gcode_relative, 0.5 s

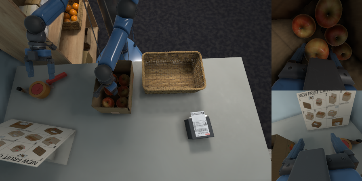R 532 -275 265, 81 -12 -57, -14 -99 1, 94. L 552 22 87, 0 -7 -100, 69 72 -5, 73. Base. Camera 817 190 879, -30 -2 -95, 3 100 -3

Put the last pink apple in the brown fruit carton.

T2 G91 G1 X-0.3 Y-0.5 Z-55.5 A0.1 B0.4 C-0.2 S88.7
